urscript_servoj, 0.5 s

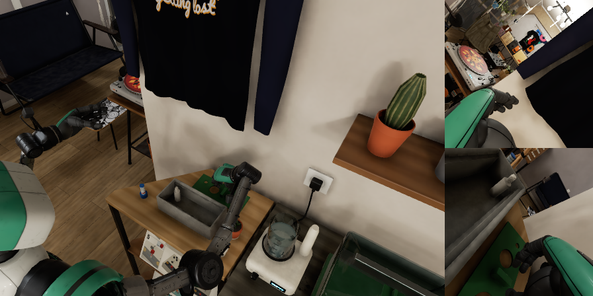R joints 71 31 -31 55 79 -84 -85, 675 -256 49, 30 -1 -96, 7 100 1, 31, tips 15 24 124, 24 70 125, 6 70 125, -10 40 66, -21 39 60. L joints 35 20 -2 140 24 -71 106, 533 142 341, 60 -80 1, -79 -60 9, 96, tips 15 12 123, 21 -106 124, 4 -106 125, -13 -107 122, -28 -104 102. Torso joints 189. Base. Camera -16 -542 989, 65 29 -70, 44 -90 4
servoj([1.2409, 0.5446, -0.5347, 0.9654, 1.3712, -1.4576, -1.4818]) # right
rq_move(173) # right
set_thumb([0.015, 0.024, 0.124]) # right
set_index([0.024, 0.070, 0.125]) # right
set_middle([0.006, 0.070, 0.125]) # right
set_ring([-0.010, 0.040, 0.066]) # right
set_little([-0.021, 0.039, 0.060]) # right
servoj([0.6176, 0.3503, -0.0326, 2.4381, 0.4128, -1.2417, 1.8435]) # left
rq_move(0) # left
set_thumb([0.015, 0.012, 0.123]) # left
set_index([0.021, -0.106, 0.124]) # left
set_middle([0.004, -0.106, 0.125]) # left
set_ring([-0.013, -0.107, 0.122]) # left
set_little([-0.028, -0.104, 0.102]) # left
set_torso([0.189])
set_base([0.000, 0.000, 0.0000])

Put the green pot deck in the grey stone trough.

servoj([1.1911, 0.5613, -0.5318, 1.0156, 1.3666, -1.4367, -1.4630]) # right
rq_move(200) # right
set_thumb([0.015, 0.029, 0.124]) # right
set_index([0.024, 0.065, 0.125]) # right
set_middle([0.006, 0.065, 0.125]) # right
servoj([0.6173, 0.3505, -0.0323, 2.4372, 0.4133, -1.2410, 1.8432]) # left
set_base([0.000, 0.000, -0.0001])
